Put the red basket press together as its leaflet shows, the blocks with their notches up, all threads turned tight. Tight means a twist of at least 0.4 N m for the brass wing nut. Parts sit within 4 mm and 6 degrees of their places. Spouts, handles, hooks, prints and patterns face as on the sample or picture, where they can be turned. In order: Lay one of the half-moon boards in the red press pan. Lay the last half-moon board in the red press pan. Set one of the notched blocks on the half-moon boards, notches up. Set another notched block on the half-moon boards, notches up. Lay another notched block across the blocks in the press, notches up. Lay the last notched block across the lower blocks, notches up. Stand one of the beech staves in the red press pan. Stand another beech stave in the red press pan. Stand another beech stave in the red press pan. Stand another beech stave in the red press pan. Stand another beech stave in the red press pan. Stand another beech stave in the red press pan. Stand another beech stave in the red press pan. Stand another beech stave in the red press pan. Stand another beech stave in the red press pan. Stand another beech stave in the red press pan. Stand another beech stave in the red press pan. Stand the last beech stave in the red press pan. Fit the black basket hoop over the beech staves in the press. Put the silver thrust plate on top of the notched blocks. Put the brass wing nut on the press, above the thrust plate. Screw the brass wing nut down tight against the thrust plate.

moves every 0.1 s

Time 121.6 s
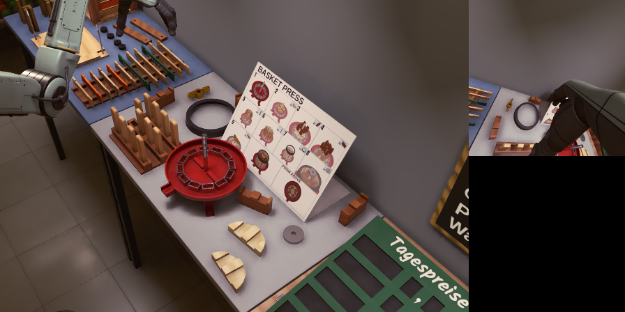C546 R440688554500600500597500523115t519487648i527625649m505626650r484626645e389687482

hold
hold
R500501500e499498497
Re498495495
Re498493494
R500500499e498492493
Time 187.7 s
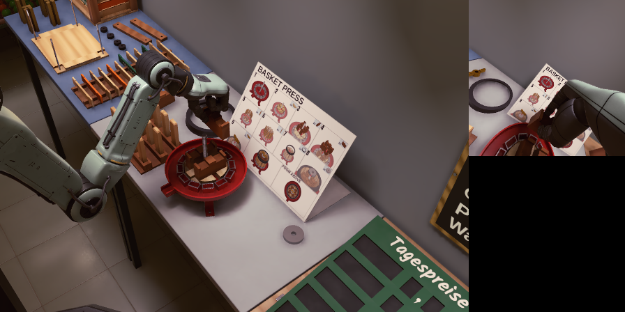C546 R485726503512599504582488556008t519536648i521573650m508554576r487551568e409730436

R494519480
R498508492
R499504498
R500501500499500500500
hold
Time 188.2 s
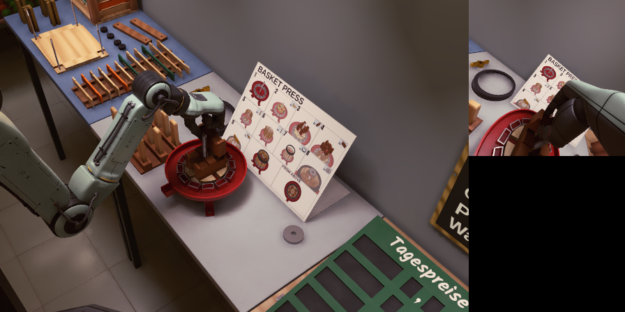C546 R483732498511599504582489557008t519536648i521573650m508554576r487551568e404732430

hold
R500500500
hold
hold
R500500500499500501500
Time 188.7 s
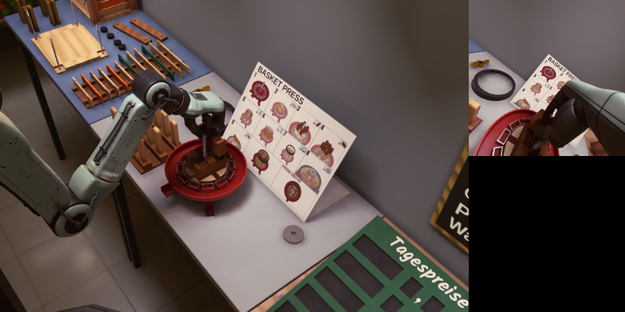C546 R483732498511599503582489557008t519536648i521573650m508554576r487551568e404732430

R502502501495501506500
R505504503491501511500
R505505503492501510500t504524492
R503507502496501506500
R500506500498500502500
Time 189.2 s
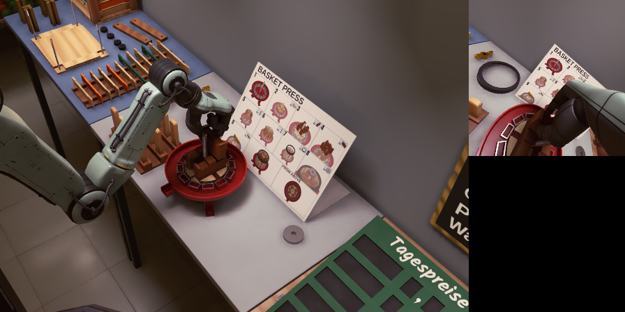C546 R484735498497600493583507556008t520536648i521573650m508554576r487551568e412728437

R499503499
R500502500
R502502501
R502501502501500500500
R501500501501500499500
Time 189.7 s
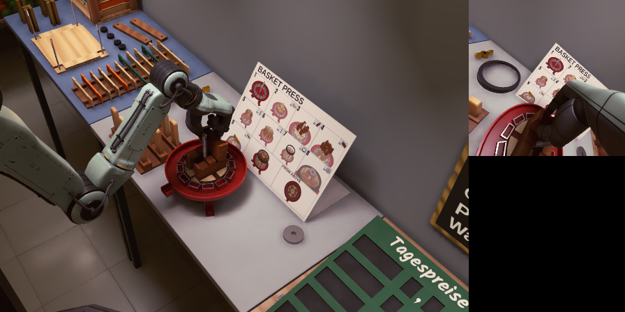C546 R485736499497600493583506556008t520536648i521573650m508554576r487551568e412728437

R498501499503500496500
R496502497505500493500
R495504496505500493500
R496504496504500494500
R497502498
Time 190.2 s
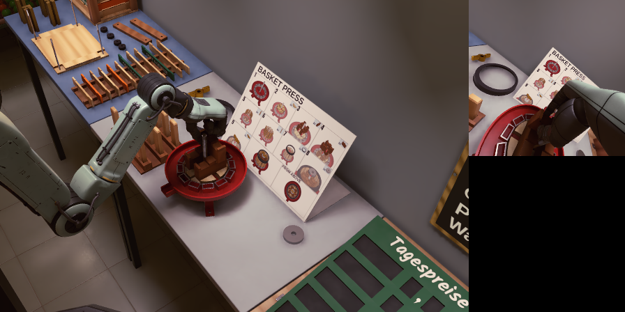C546 R483737497508600500583493556008t520536648i521573650m508554576r487551568e404732431

R499501499501500499500
hold
R500500500
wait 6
Rt502513497i502488497
Rt499500500i500499500
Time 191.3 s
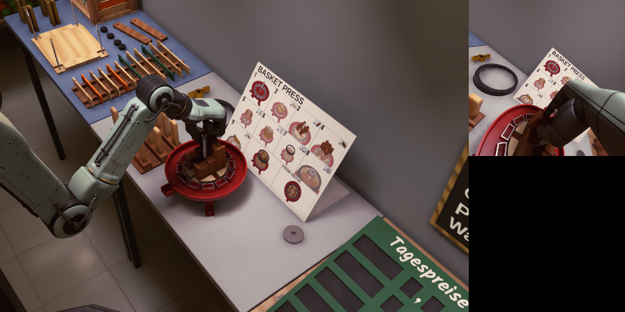C546 R483737497508600501583493556009t520536648i521574650m508554576r487551568e403732430

R500500500500499500500t500499500i500501500
R500500500
R500496500500500500500t500500499
R499492502500501500500t500499500i500501500
R494490511499500499500t500496500i499505500m500500501r500500501
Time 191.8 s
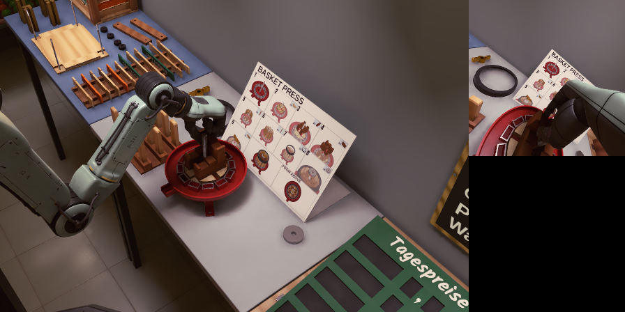C546 R483735498509600501582493556013t520533648i521576650m508554576r487551568e404732431

R489490522497499498500t500491500i498511499m500501504r500498505
R481494536494499498500t500489500i499512500m500500506r500499506
R475498548493498497500t500489500i499512500m500498509r500499506
R472501554492497496500t500490500i500510500m500498509r500499506
R471501555492498496500t500489500i500510500r500499505
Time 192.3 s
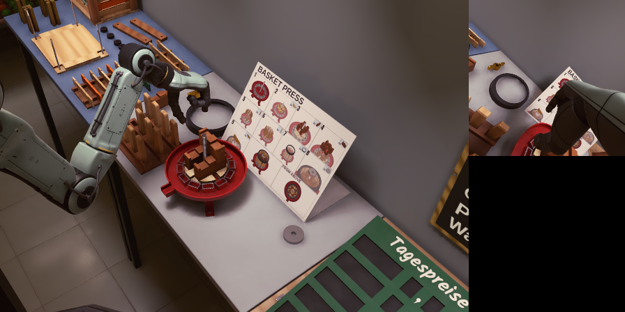C546 R471733521515598489580495560037t519518648i519594650m508552588r487549577e405728444

R470500555492498496500t500489500i500511500r500499504
R470499555492497496500t500489500i500511500
R471500555493497495500t500489500i500511500
R471500555493497495500t500489500i500510500m500500501
R471500553493497496500t500489500i500510500
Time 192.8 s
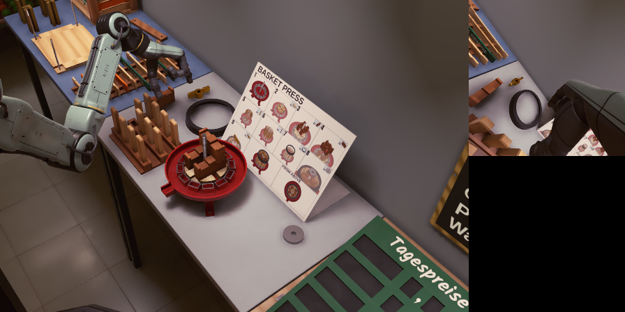C546 R455733551524594474577498564063t519500648i519612650m508552589r487548579e401719467

R472501551493497496500t500493500
R476505546494498496500t500497500
R479510539496498497500
R482514535497498497500
R485523528497498498500
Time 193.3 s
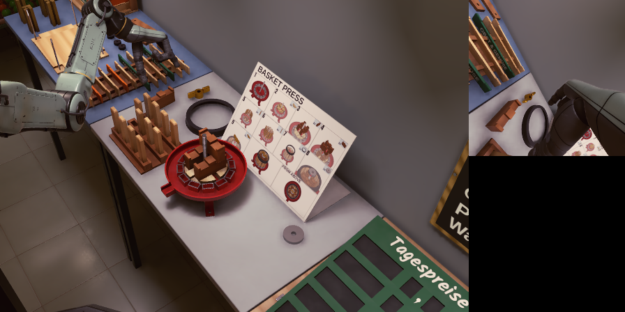C546 R443738574532588465575500566071t519495648i519617650m508552590r487548579e395705486

R488532523498498498500
R492538516499499499500
R497540508
R500535502
R501522500501500500500
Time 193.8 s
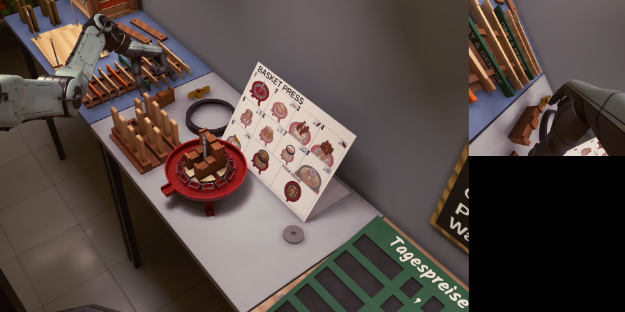C546 R440757580533586463574500567071t519495648i519617650m508552590r487548580e393698492

R501510499
R500504499
hold
R501500500
hold
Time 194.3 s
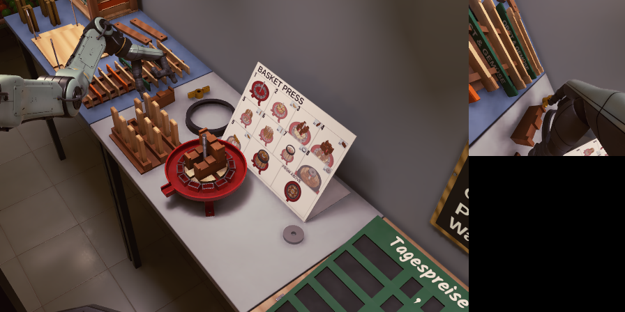C546 R440758580534587463574500567071t519495648i519617650m508552590r487548580e393698492

hold
R500500500
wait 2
R501500499500499500500
hold
R501503498
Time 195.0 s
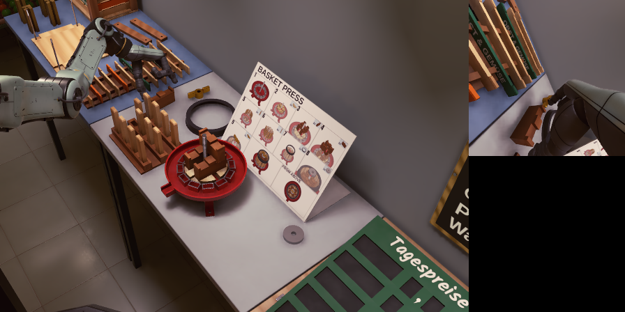C546 R440758579534587463574500568071t519495648i519617650m508552590r487548580e393699492

R501507498
R501513499
R501515500
R500512500
R500508500
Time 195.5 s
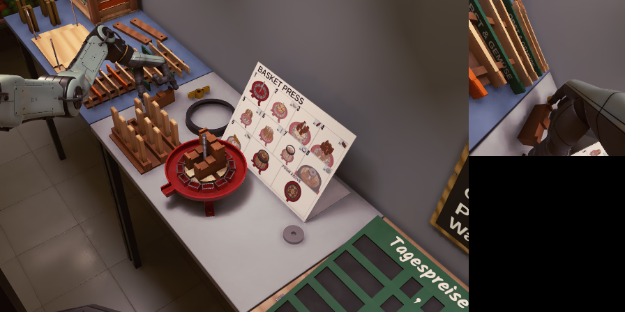C546 R440765579534587463574500568071t519495648i519617650m508552590r487548580e393698492

hold
hold
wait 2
Rt500505500i500496500
Rt500506500i500495500
Rt500506500i500495500
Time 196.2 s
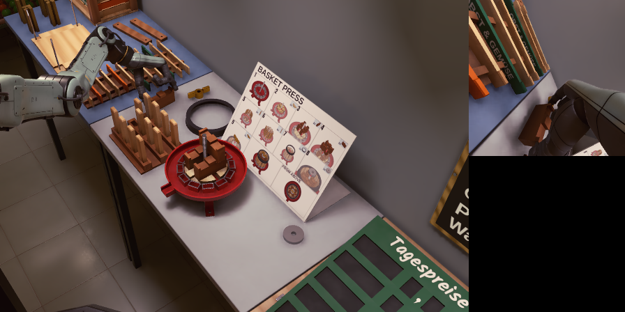C546 R440765579534587463574500568065t520499649i519613650m508552590r487548580e393698492

Rt500506500i500495500
Rt500506500i500495500
Rt500506500i500495500
Rt500504501
Rt500510501i501490501m500500497r500500497
Rt500516500i501484501m500499496r500500496
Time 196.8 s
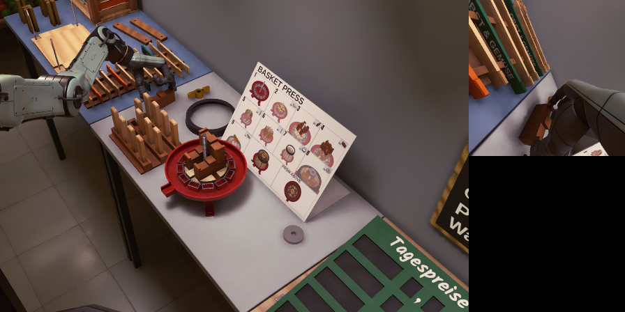C546 R440765579534587463574500568057t519504649i520608650m508552588r487548578e393698492

Rt501517500m500500496
R500498500i501484501m500500496r500500497
R500494500i501483500m500500496r500500497
R500484499m500500496r500500497
R500471499t500516500m500500496r500501497
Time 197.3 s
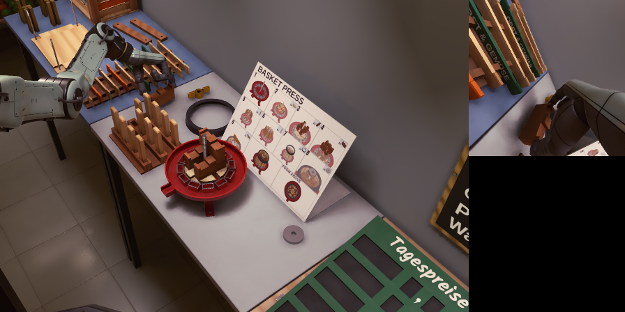C546 R440761579534587463574500568056t520505649i520608650m508552581r487549573e393699492

R500459500m500500496r500501497
R500453499
R500453494498498501500m500501497r500501497
R501456487497495502500
R501461481496493502500
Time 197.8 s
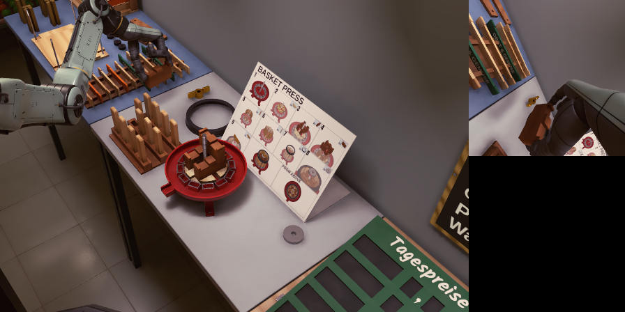C546 R440736575534587464570503572057t520505649i520608650m508553577r487550568e393702489

R501468475495490503500m500501499r500502499
R501474470494488504500
R502478467493487505500
R503484462493485506500
R504491457493483507500
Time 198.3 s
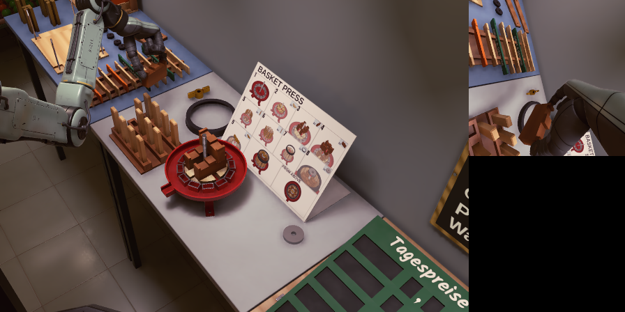C546 R441724557536586464548516586057t520505649i520608650m508554576r487552568e396711479

R507496452494482507500
R509499448495480508500
R512500446496479508500
R515500447499479507500
R517501448501479506500
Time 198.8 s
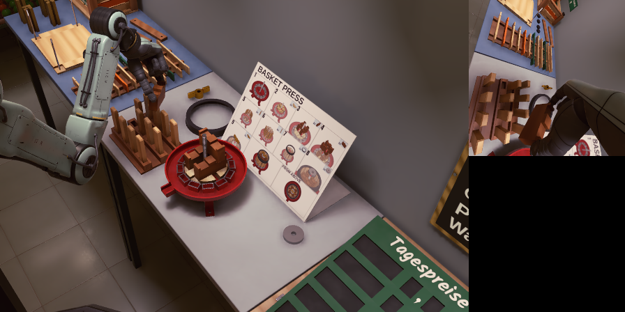C546 R447723529537589475509523597057t520505649i520608650m508554576r487552568e403722460

R520501451502480505500
R522500454504481503500
R523501458505482502500
R523501460506483501500
R524501462507483500500
